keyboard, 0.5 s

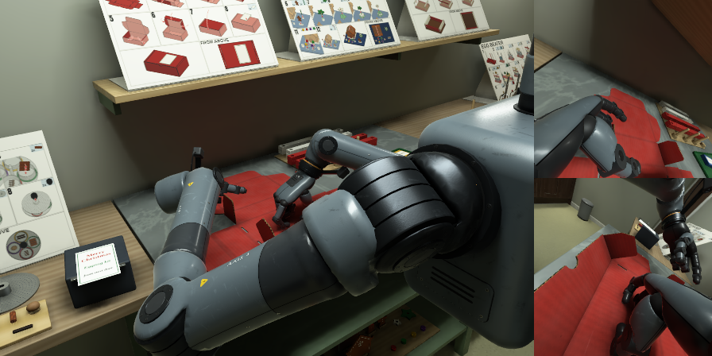R 40 556 899, 1 100 1, -92 1 -39, 19, tips 17 21 105, 26 69 106, 6 44 70, -13 41 62. L -114 455 916, 77 38 51, 62 -27 -74, 45, tips 17 -5 123, 27 -88 125, 6 -44 75, -13 -40 67. Base. Camera 555, -2 42 91, 100 5 0

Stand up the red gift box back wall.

R> z4 middle 0 0 1 ring 0 0 2 L> a2 f4 w15 k9 q7 l2
